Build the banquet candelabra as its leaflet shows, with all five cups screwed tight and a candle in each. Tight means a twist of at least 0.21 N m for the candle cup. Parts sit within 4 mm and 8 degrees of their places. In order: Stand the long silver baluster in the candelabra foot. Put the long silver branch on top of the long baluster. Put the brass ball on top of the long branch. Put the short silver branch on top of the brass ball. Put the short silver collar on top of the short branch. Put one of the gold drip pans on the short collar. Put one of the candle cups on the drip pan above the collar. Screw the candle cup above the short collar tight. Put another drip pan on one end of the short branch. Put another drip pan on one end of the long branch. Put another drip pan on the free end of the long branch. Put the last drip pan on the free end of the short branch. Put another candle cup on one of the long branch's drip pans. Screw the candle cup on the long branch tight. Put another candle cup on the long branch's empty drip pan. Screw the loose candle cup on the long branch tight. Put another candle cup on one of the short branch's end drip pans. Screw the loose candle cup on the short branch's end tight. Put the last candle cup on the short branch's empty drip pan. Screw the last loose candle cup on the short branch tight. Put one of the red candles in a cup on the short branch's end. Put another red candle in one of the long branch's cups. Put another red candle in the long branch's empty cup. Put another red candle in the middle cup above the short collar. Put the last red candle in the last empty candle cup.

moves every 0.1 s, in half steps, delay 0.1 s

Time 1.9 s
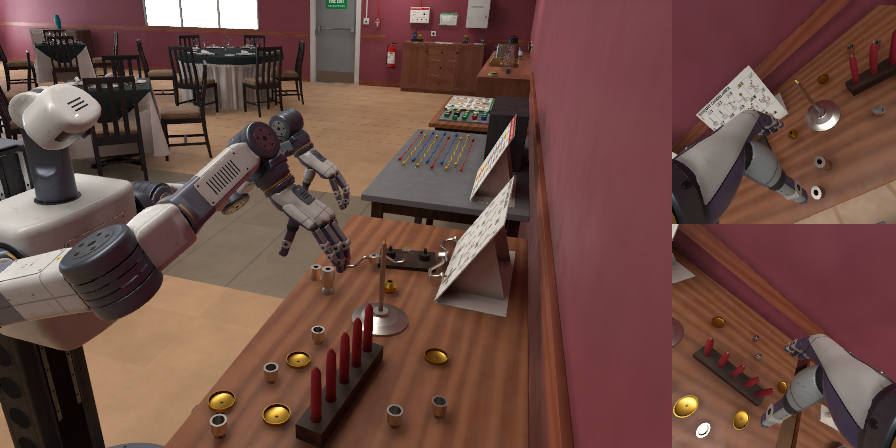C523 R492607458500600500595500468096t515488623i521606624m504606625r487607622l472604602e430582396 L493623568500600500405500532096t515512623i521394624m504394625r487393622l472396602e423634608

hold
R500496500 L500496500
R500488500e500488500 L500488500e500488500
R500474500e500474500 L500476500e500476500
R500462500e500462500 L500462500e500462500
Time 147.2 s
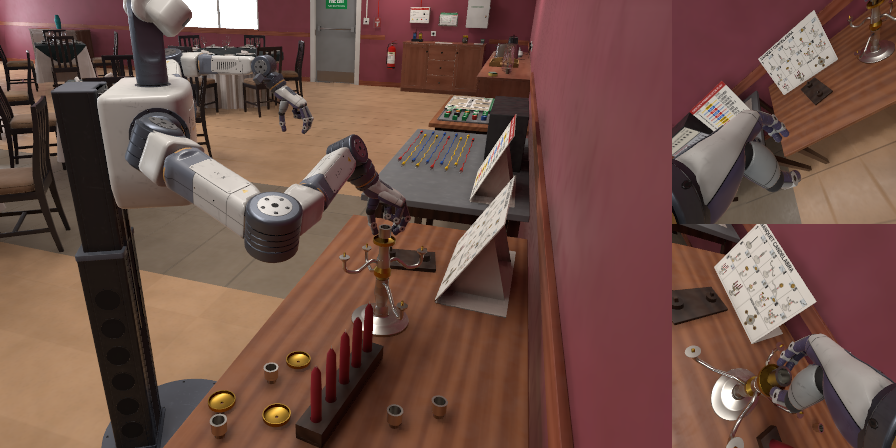C523 R532627533499600499591501540035t515522624i524572626m506572625r491540559l479540553e472588449 L468599675500600500403500524055t515488625i524418625m506418626r490460566l479461559e364553694

R501496498503406499500r500500503l500500502
R503498499503408499500r500500502l501500502
R503500499502408501500r500500502
R502500501500406500500r500500502
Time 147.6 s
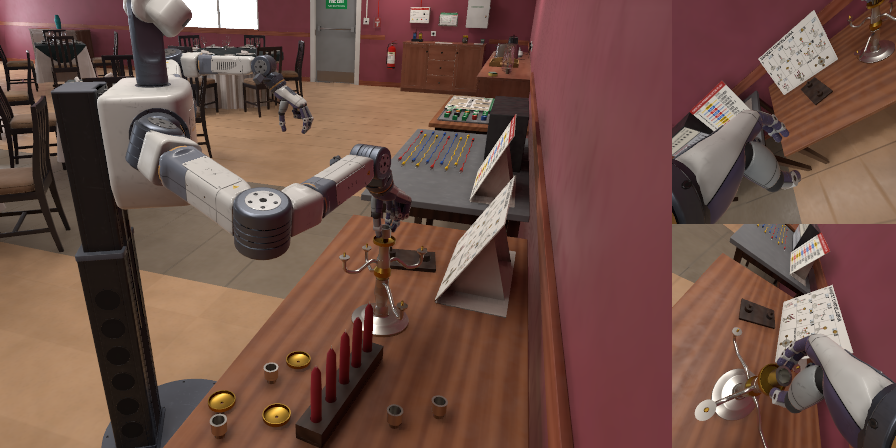C523 R532627533500600500546500589036t515521624i524572626m506572625r490540563l479539557e473587449 L468599675500600500403500524055t515488625i524418625m506418626r490460566l479461559e364553694

R502500501500398500500m500501500r500500502l500500502
R500500500500392500500
R500500500500386500500l500500502e554494581
R499500502500394500500t500505500i500494500m500495500e555478584
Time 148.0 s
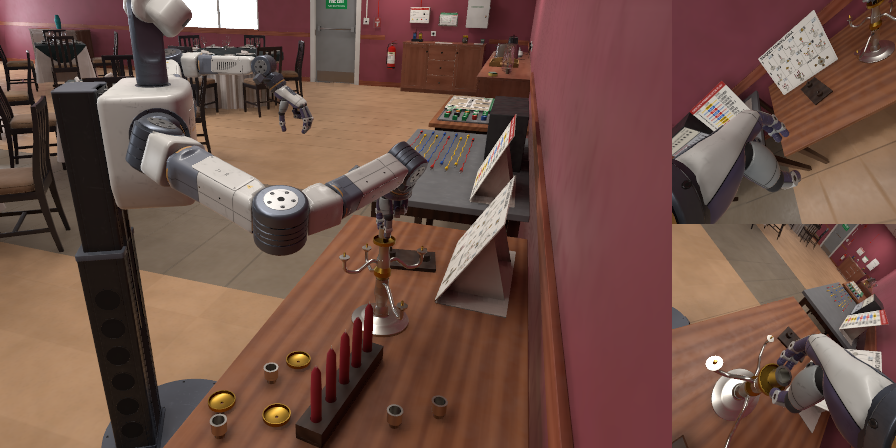C523 R532627533500600500474500596036t515521624i524572626m506572626r490540566l479539559e482588462 L468599675500600500403500524055t515488625i524418625m506418626r490460566l479461559e364553694

R501500503499414502500
R500500500499452502500i500494500m500495500
R499500497497500501500t500504500m500496500
R499500497498548499500t501510498i499495498m500496498l500500499
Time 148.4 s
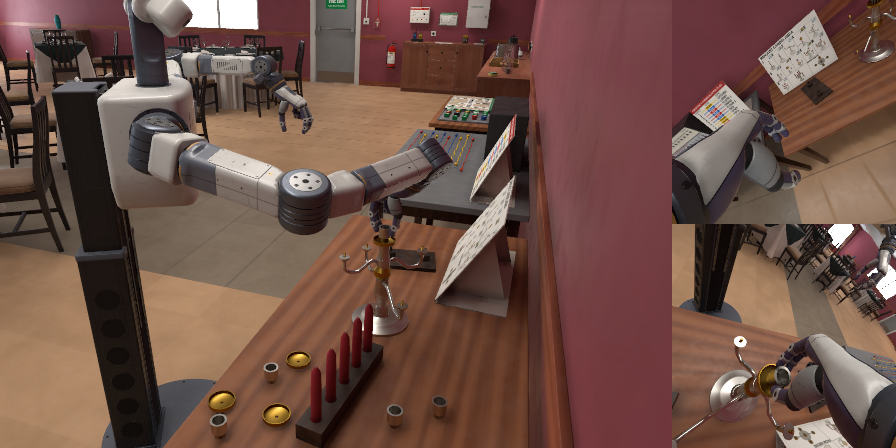C523 R532627534500600501431499572027t515525624i524566626m506567626r490540566l479539560e487586471 L468599675500600500403500524055t515488625i524418625m506418626r490460566l479461559e364553694

R499500497498586499500t502522494i498489497m500491496r500500497l500500497e460508426
R499500497500606500500t504525491i498486495m500489495l501500497
R498500499500610500500t504523492m500490496r500500497e445496416
R500500500501608498500t504520493i498486496r500500497l501501498
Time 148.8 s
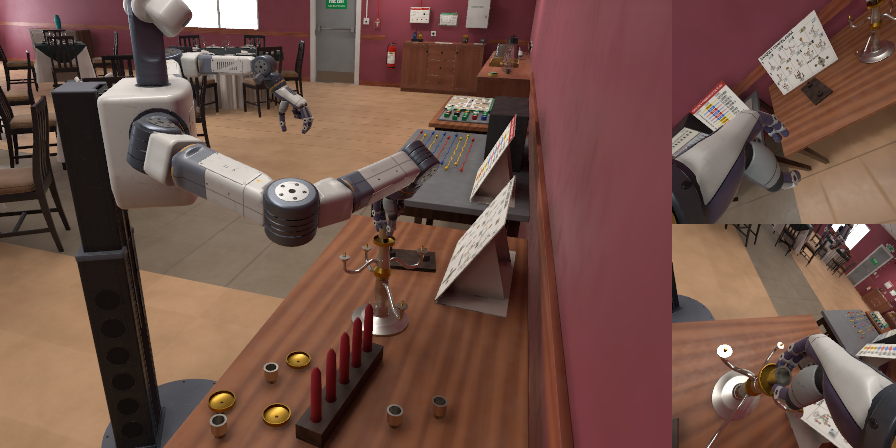C523 R533627533500600499486501599022t514529624i524565625m506565624r490540563l479539557e478587455 L468599675500600500403500524055t515488625i524418625m506418626r490460566l479461559e364553694

R500498500501602498500t503518495i498488497m500491497l501500498
R498498499501596498500t503517495i498489497m500492497r500500497l500500498
R499500502501594498500t503515496i498490497m500494498r500500497l500500498
R499500502501592498500t503512497i498492498m500495499l500500498
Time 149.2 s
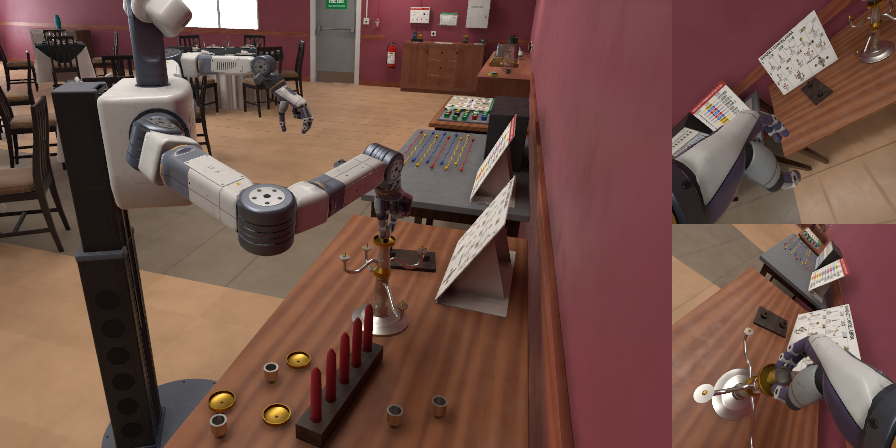C523 R533627533500600499555501584022t514528624i524565625m506565625r490540560l479540555e471585447 L468599675500600500403500524055t515488625i524418625m506418626r490460566l479461559e364553694

R500500500500594500500t503510498i499493498m500496499r500501498l500501498
R499500502500600500500t503509498r500501498l500501498
R499500502498608499500t503508498i499494498
R499500502498612499500m500497499r499501499l500501499
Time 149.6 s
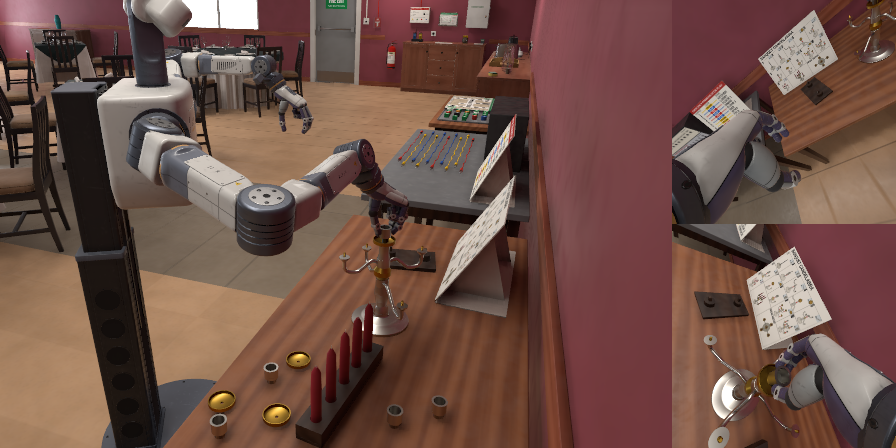C523 R532627533499600500596501529023t515527624i524565625m506565625r490541557l479541552e475586451 L468599675500600500403500524055t515488625i524418625m506418626r490460566l479461559e364553694

R499500502498610499500t502508498
R501500503498590499500t502510498i498492499m500496499r499502499
R501498503498566499500t503514497i498491498m499494498e532506557
R500498500497536501500t504515496
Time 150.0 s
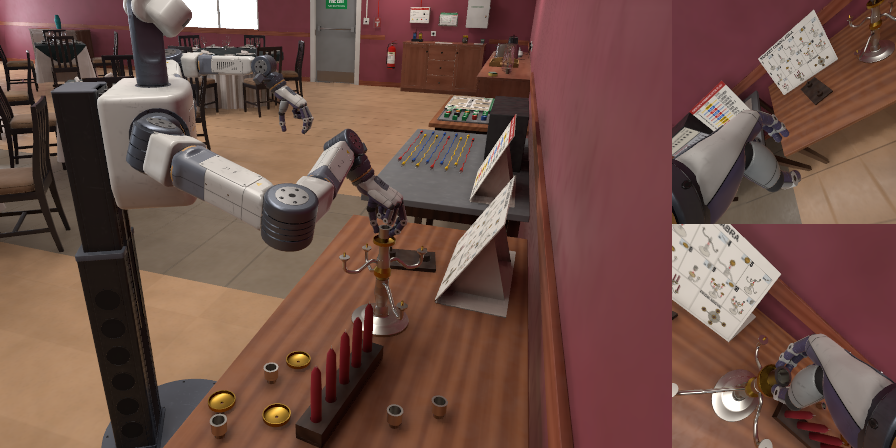C523 R532627533500600501592500461023t514527624i524565626m506565625r490542556l478541551e483590465 L468599675500600500403500524055t515488625i524418625m506418626r490460566l479461559e364553694

R500500500t504514496
Rt503511497i499493498m500496499
R500500500500500500500t502506499i500496499m501499500
Rt502505499r500500501
R502500501500486500500t501503500i500498500m500499500
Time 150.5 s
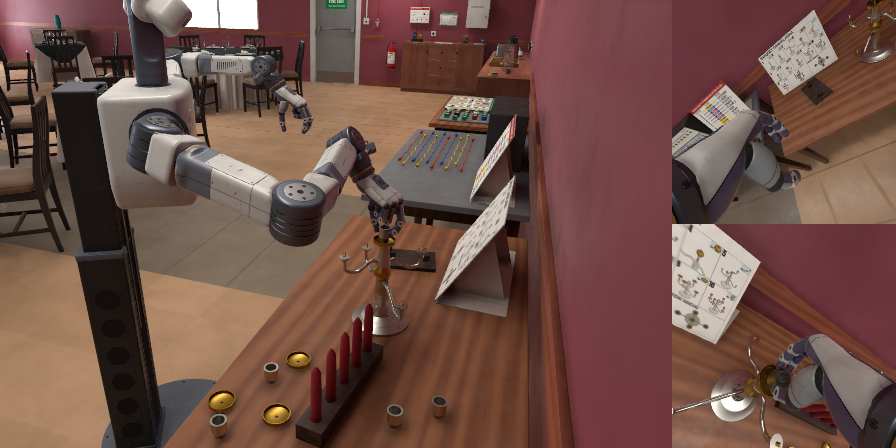C523 R532627533500600500588500452023t515527624i524565626m506564625r490542556l478541551e484590467 L468599675500600500403500524055t515488625i524418625m506418626r490460566l479461559e364553694

R501500503500464500500t500501500i499500500m499500500r500500499
R500500500500436500500t500498500i499503500m499502500r500500499
R500502500500410500500t500496500i500505500m500504500
R498502499500392500500t499494499i500507499m500507499r500499502l500499502e452478425
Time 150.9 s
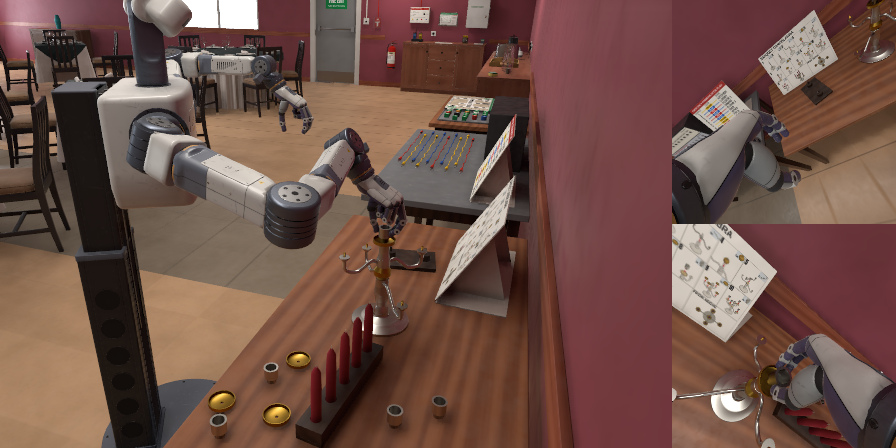C523 R532627533500600500598500483027t516525625i523567626m505566626r490542556l478541551e479588457 L468599675500600500403500524055t515488625i524418625m506418626r490460566l479461559e364553694

R498500499502386501500t499496500m501506500r500499504l500499503
R501498498503394499500t500499500i500502500m501503500l501497504
R503498499503402499500r500499506l501499505e478480471
R503498499503410499500
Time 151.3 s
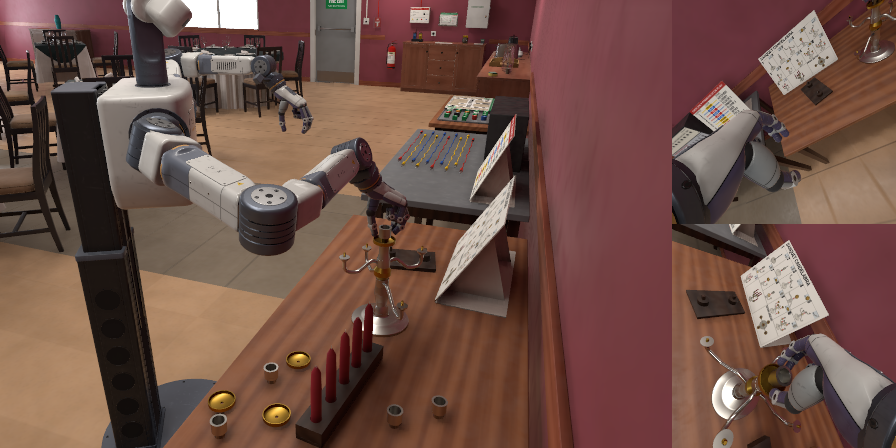C523 R532627533500600499582501557037t515521624i524572625m506572625r490541560l479539555e472584447 L468599675500600500403500524055t515488625i524418625m506418626r490460566l479461559e364553694

R501498498503412499500r500499505l500500503
R501500498500410500500r500500502
R500500500500406500500r500500502l500500502
R502500501500400500500
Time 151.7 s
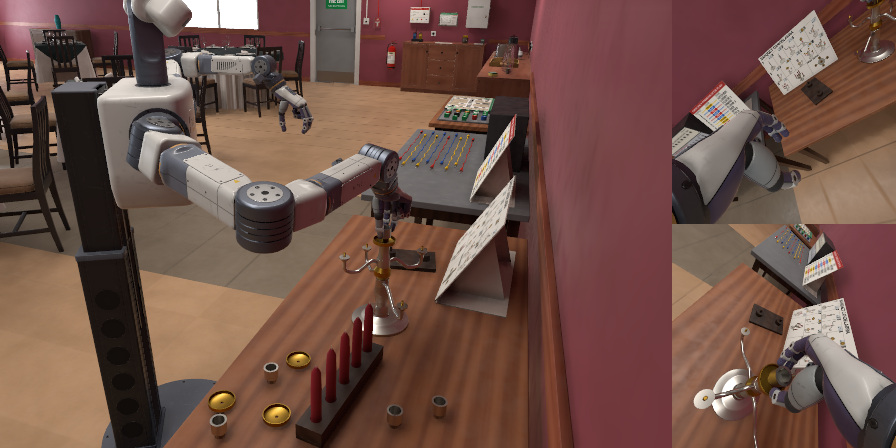C523 R532627533500600499531501595036t515521624i524572626m506572625r490540565l478539559e474585450 L468599675500600500403500524055t515488625i524418625m506418626r490460566l479461559e364553694

R502500501502394501500
R501500503500390500500
R499502502500388500500e556486590
R500500500497386501500
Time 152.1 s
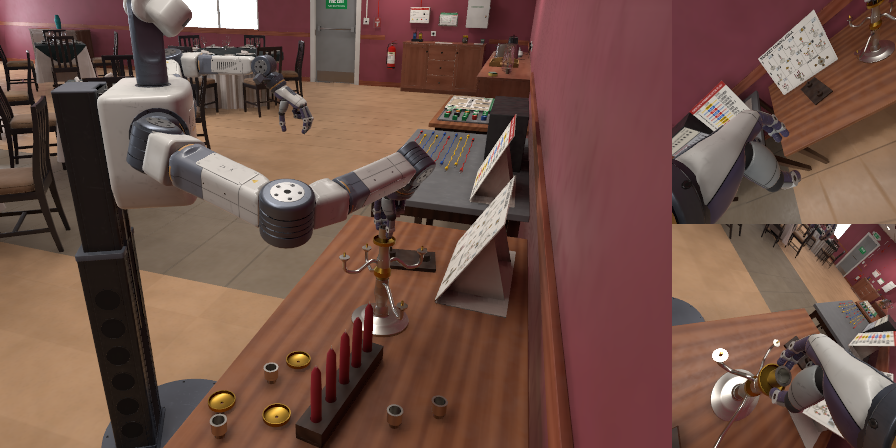C523 R532627533501600501457500590036t515521624i524572626m506572625r490540566l478539560e484586466 L468599675500600500403500524055t515488625i524418625m506418626r490460566l479461559e364553694

R501498498497400501500t500505500i500494500m500495500
R500498500497420501500e533482577
Rt500505500i500494500m500495500
R501500498497510501500t500502500i500498500m500499500
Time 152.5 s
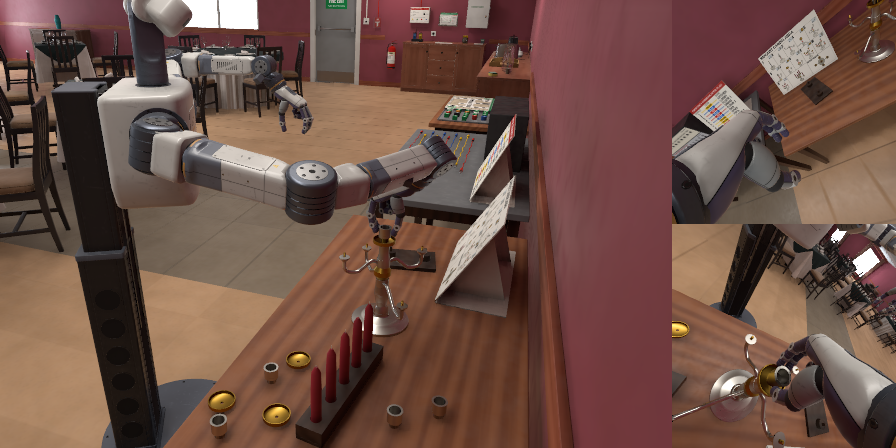C523 R533627534500600501411500546027t515525624i524567626m506568625r490540566l478539560e491582480 L468599675500600500403500524055t515488625i524418625m506418626r490460566l479461559e364553694

R499502497498558499500t501512497i499493498m500495498r500500499l501500499
R499502497498592499500t502522493i498488496m499491496r500500497l501500497e464510414
R499500497500608500500t502516495i499491497m500493497
R498500499502614501500t503516495i499490497r500500497l501500497
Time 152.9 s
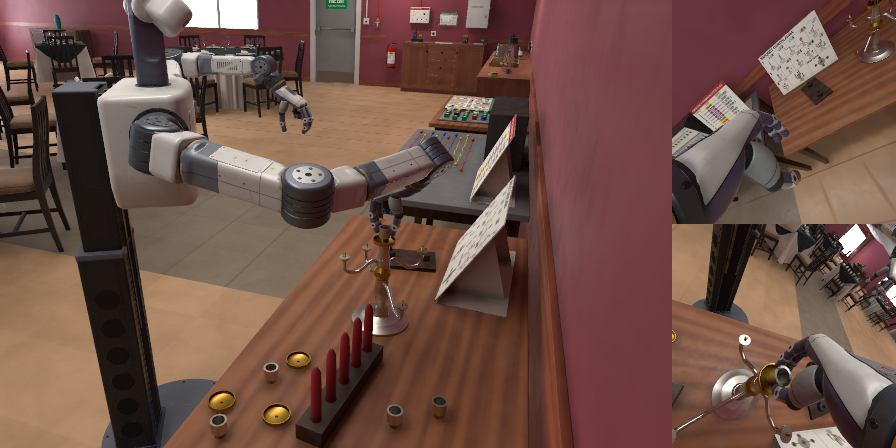C523 R533627533500600499441501580022t514528624i524566625m506565624r490540564l479539558e485584466 L468599675500600500403500524055t515488625i524418625m506418626r490460566l479461559e364553694

R498498499501614498500t504517495i498489497m500493498r500500497l501500497
R498498499501610498500t505520494m499492497e447486421
R498498499501606498500t505522493i498488496m499491496r500500497l500500498
R497498501503598499500t505521493r500500497l500500498
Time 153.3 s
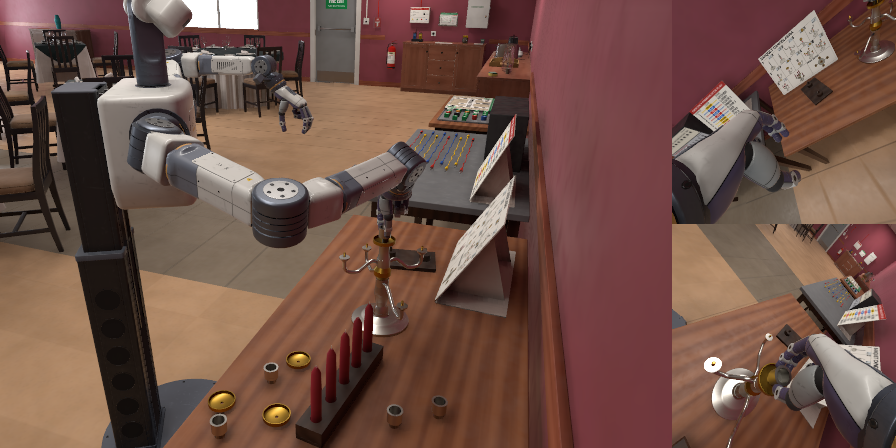C523 R533627533500600499516501599022t514528624i524566625m506565624r490540561l479539555e474582450 L468599675500600500403500524055t515488625i524418625m506418626r490460566l479461559e364553694

R499498502503592499500t504518494m500493497l500500498
R499500502501588498500i498489497m500493498r500501498l500501498
R498498503499592497500t504517495m500494498r500501498
R498498503500594500500
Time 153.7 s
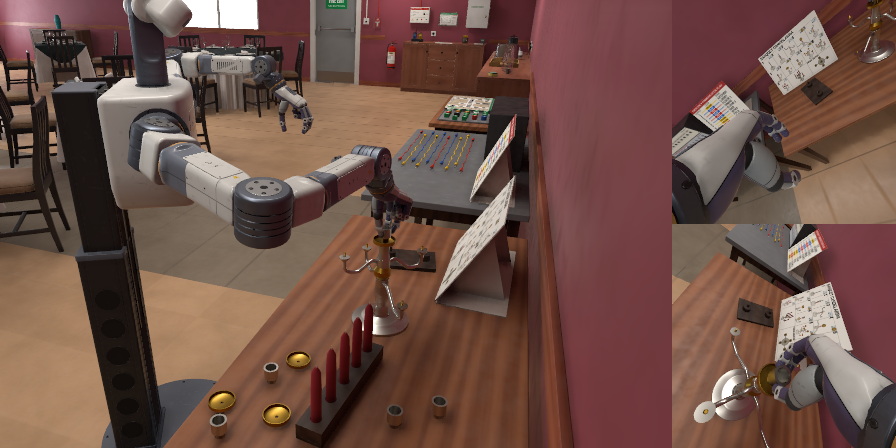C523 R533627533499600500573501568022t514529623i524566625m505564624r490540558l479540552e472581446 L468599675500600500403500524055t515488625i524418625m506418626r490460566l479461559e364553694

R501500503500600500500r500501499l500501499
R501500503498608499500t505515496i498489497m501495498
R501498503499614497500i498490497r499501499l500501499
R501498503499610497500t504515496r499501499
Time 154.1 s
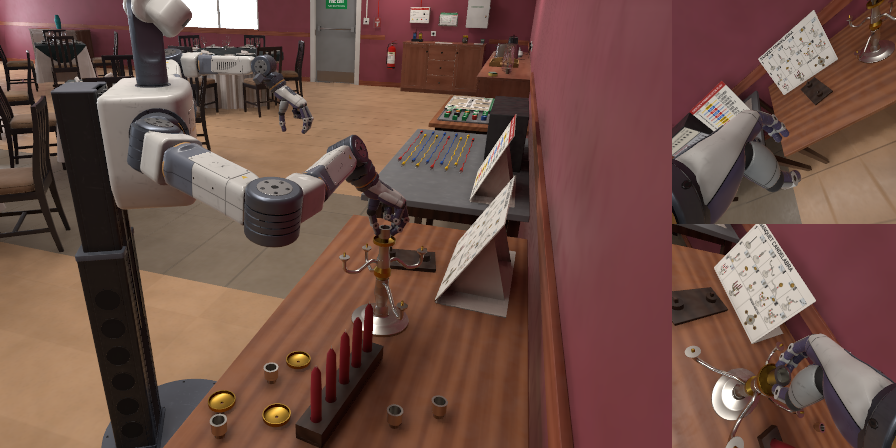C523 R532627533499600500600501501022t515528624i524566625m506564624r490541557l478541551e479584456 L468599675500600500403500524055t515488625i524418625m506418626r490460566l479461559e364553694

R501498503498590499500t504515496m500496499r500501499
R502498504498560499500t503511497i499493498m500497499
R502500504498510499500t501503500i500498500m500499500
R501500503498462499500t500499500i500502500m500501500r500499500e487488472
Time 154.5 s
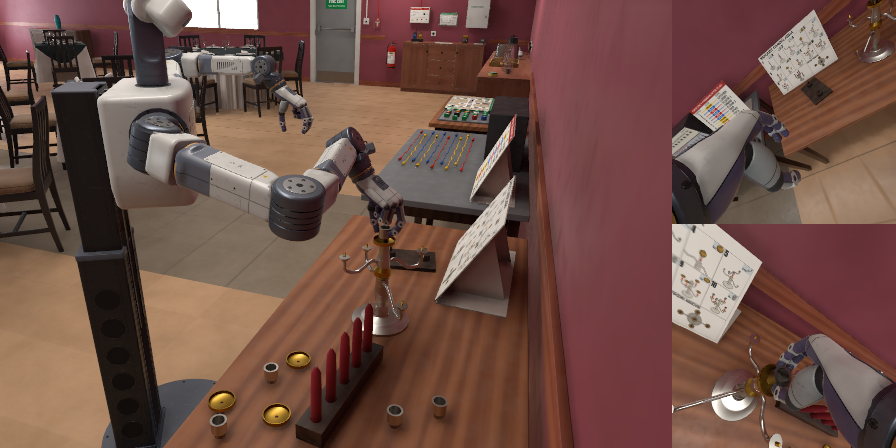C523 R532627533500600500586500449023t514527624i523565625m506565624r490542556l478542551e484587466 L468599675500600500403500524055t515488625i524418625m506418626r490460566l479461559e364553694

R502500501500420500500t501497500i500504500m500503500
R502500501500396500500t500496500i500505500m500505500
R500500500500386500500
R498498499500386500500i500502500m500502500e454476436
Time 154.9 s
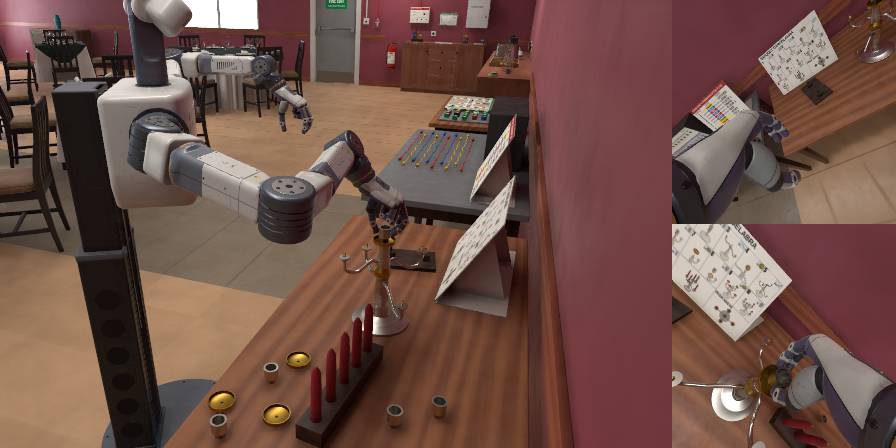C523 R532627533499600499600501506031t515523624i524570625m506569624r490541556l478542551e476584452 L468599675500600500403500524055t515488625i524418625m506418626r490460566l479461559e364553694

R501498498503396499500t500499500i500501500m500501500r500499502l500500503
R501498498503408499500m500501501r500499506l500499503e477482470
R503500499503412499500m500502501r500499505l501498506
R503498499503412499500l500499504
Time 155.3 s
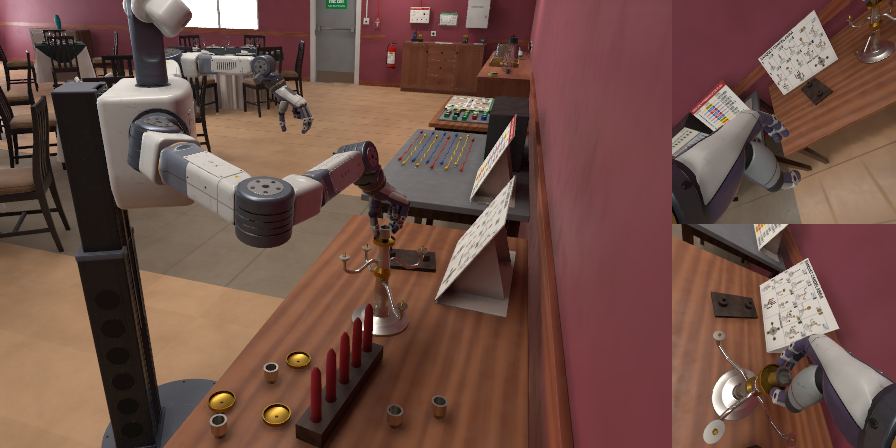C523 R532627533499600499571501570034t515522624i524571626m506571625r490540560l478541553e472580446 L468599675500600500403500524055t515488625i524418625m506418626r490460566l479461559e364553694

R502500501503410499500r500501504l500500503
R500500500500408500500l500500502
R500500500500404500500r500501503
R500500500500396500500r500500502
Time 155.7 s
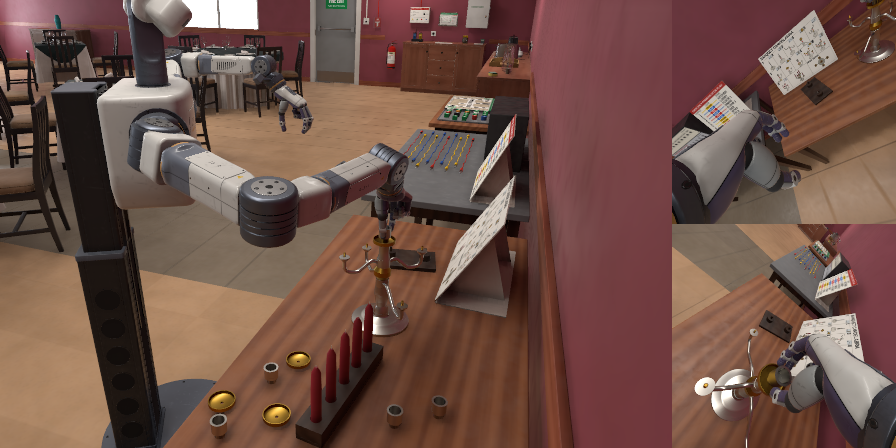C523 R532627533500600499514501599035t515522624i524572626m506572625r490541564l478540558e477583452 L468599675500600500403500524055t515488625i524418625m506418626r490460566l479461559e364553694

R502500501500390500500l500500501e554502581
R501500503500384500500
R499500502500386500500t500501500i500498500m500499500l501499501e555482601
R499500502497398501500t500504500i500495500m500495500
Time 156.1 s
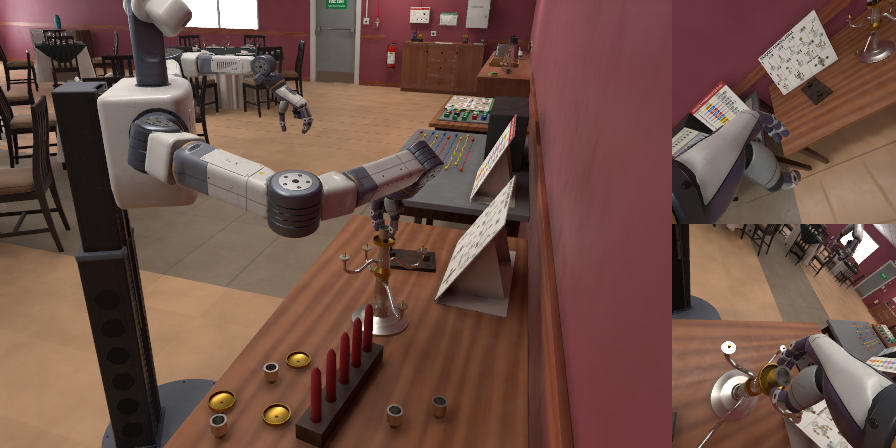C523 R533627533500600501439499579035t515522624i524572626m506572625r490541566l478540559e487583470 L468599675500600500403500524055t515488625i524418625m506418626r490460566l479461559e364553694

R500498500497420501500i500495500
R499500497497464501500t500504500i500495500m500495500
R499500497497516501500t500501500i500499500m500499500
R501502496497562498500t501510498i499496499m500496499r500500499l500500499e480504443
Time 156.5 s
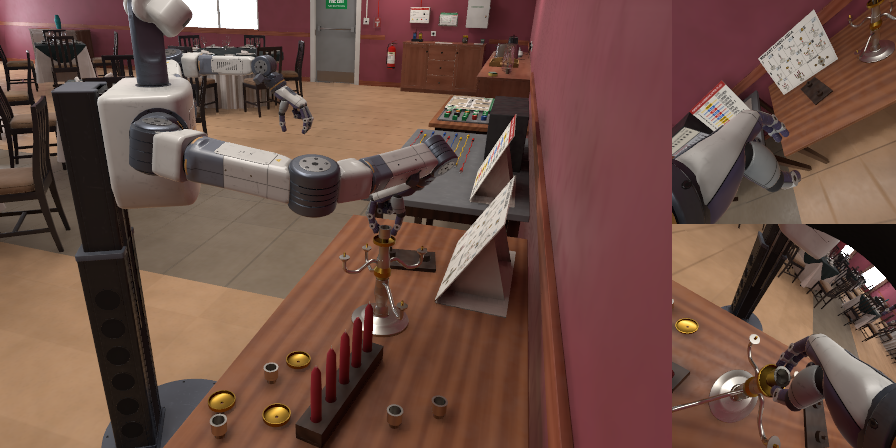C523 R532627534500600501412499547026t515525624i524566626m506566625r490540566l479539559e490581478 L468599675500600500403500524055t515488625i524418625m506418626r490460566l479461559e364553694

R499500497498594499500t503521494i499490497m500492496r500500497l500500498
R499500497500610500500t504528490i498486495m500488494l500500497e450502398
R498500499500616500500t504524491m500489495r500500497
R498498499501612498500t504524492i498486496m499488496r499500497l501501497
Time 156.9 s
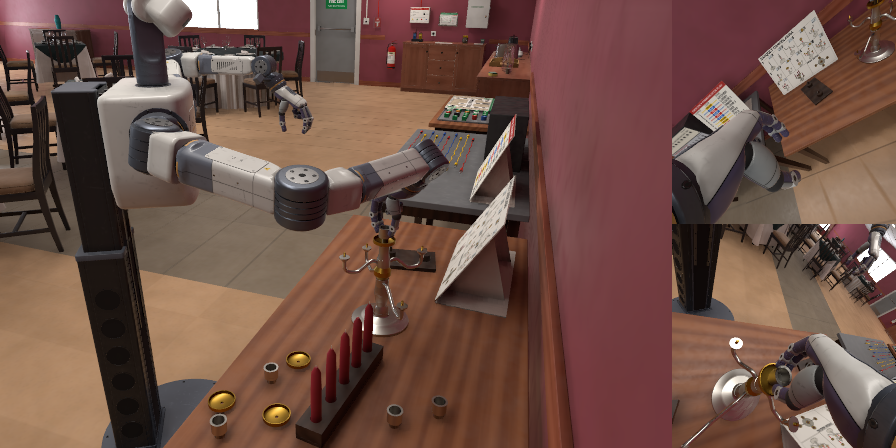C523 R533627533500600499460501592022t514529623i524565625m506565624r491540563l479539557e482582460 L468599675500600500403500524055t515488625i524418625m506418626r490460566l479461559e364553694

R500498500501608498500t504522493
R500498500503600499500t504520494i498488497m499489497r500500497l501501498
R500498500503592499500t504517495i498490497m500492497r500501497l500500498e469478460
R500500500501588498500t503513497i498493498m501495498l500500498
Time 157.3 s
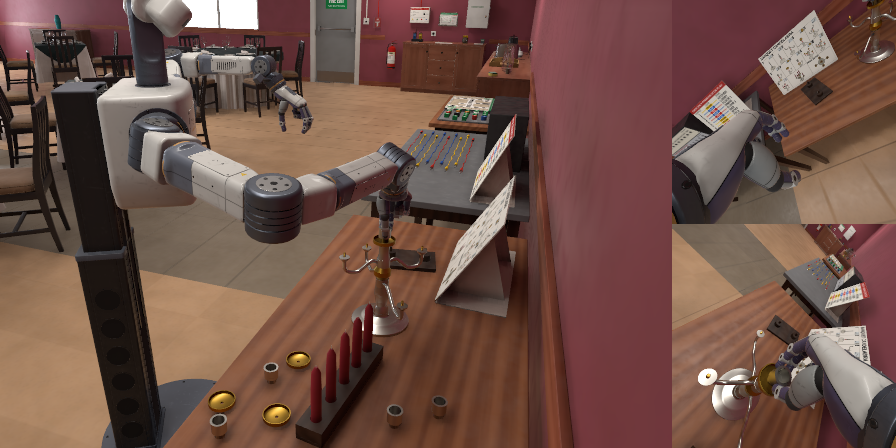C523 R533627533499600500533501594021t514528624i524565625m505564625r490540560l479540554e473579447 L468599675500600500403500524055t515488625i524418625m506418626r490460566l479461559e364553694

R499500502501586498500t502509498i499494498m501497498r500501497l500500498
R499500502500586500500t501507499i499496499m500498499l500501498
R499500502500590500500t502506499r500501498l500501499
R499500502500598500500t502508498i499494499m500496499
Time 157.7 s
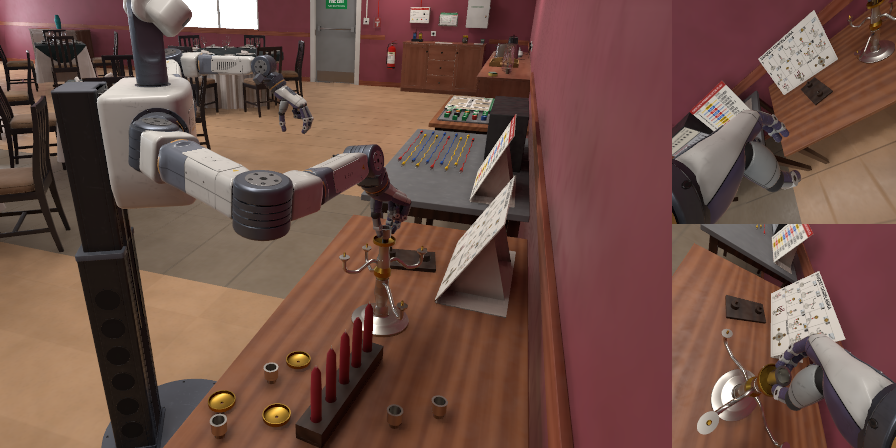C523 R532627533500600500582500557023t514527624i524565625m506565625r490541557l479541551e473578447 L468599675500600500403500524055t515488625i524418625m506418626r490460566l479461559e364553694

R500500500500604500500t503509498r499502499l500501500
R502500501500612500500
R501500503498614499500i499494498
R501500503497594501500i499495498
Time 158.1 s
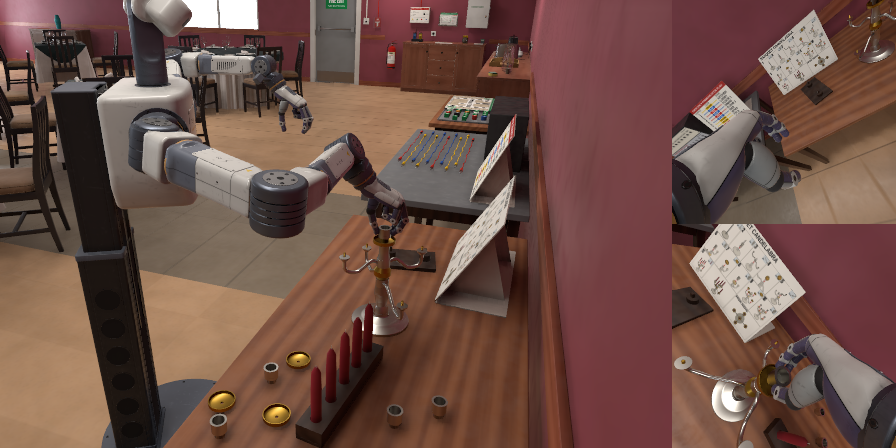C523 R532627533500600501599500484023t515527624i524565626m506565625r490543556l478542551e482581459 L468599675500600500403500524055t515488625i524418625m506418626r490460566l479461559e364553694

R499500502499570502500t502508498m500497499
R500500500499540502500i499496499e519500537
R500500500497516501500t503510498i499495499
Rt504512497i499494498m500495498
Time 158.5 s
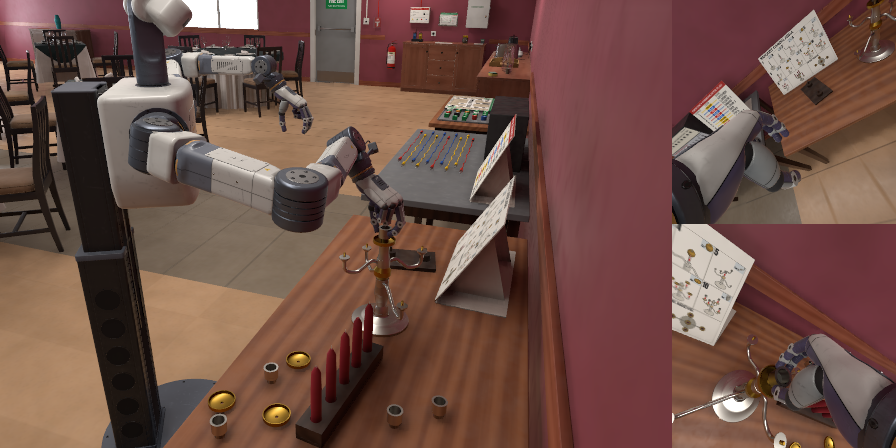C523 R532627533501600501583500445023t514526624i524565625m506565625r490543556l478542551e486582467 L468599675500600500403500524055t515488625i524418625m506418626r490460566l479461559e364552694

Rt504513497
hold
R502500501501490503500t502507498i499497499m500498499
R502500501502468501500t500501500i500499500m500500501
